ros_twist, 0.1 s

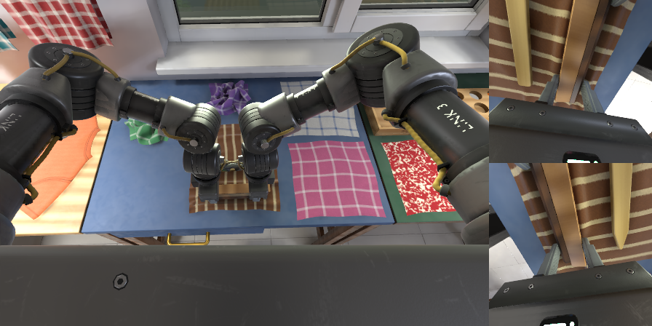R 382 -34 798, 0 0 -100, 100 5 0, 43. L 377 93 797, 0 0 -100, -100 -5 0, 43. Base. Head 0 62. Camera 114 0 1473, 47 0 -88, 0 -100 0

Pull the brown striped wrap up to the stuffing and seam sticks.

right_twist: {linear: {x: 0.000, y: 0.000, z: 0.000}, angular: {x: 0.00, y: 0.00, z: 0.00}}
right_gripper: {position: 0.040}
left_twist: {linear: {x: 0.000, y: 0.000, z: -0.007}, angular: {x: 0.00, y: 0.00, z: 0.00}}
left_gripper: {position: 0.040}
cmd_vel: {linear: {x: 0.000, y: 0.000}, angular: {z: 0.00}}
head: {pan: 0.00, tilt: 0.00}
